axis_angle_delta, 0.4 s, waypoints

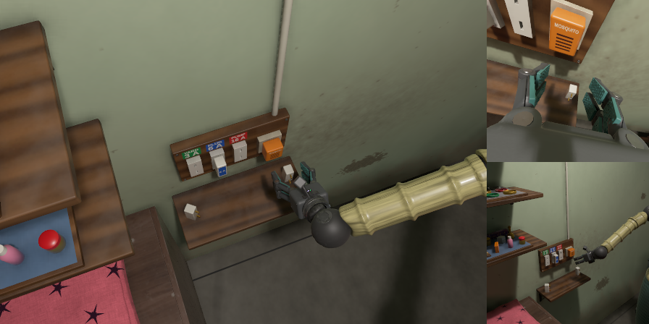R 708 -284 180, 80 -24 -55, -29 -96 -1, 72. Base. Camera 427 83 1177, 35 -26 -90, -60 -80 0

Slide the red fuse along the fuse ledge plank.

position: 0.0 -3.7 -7.4; rotation: -0.14 0.00 -0.99 1.2
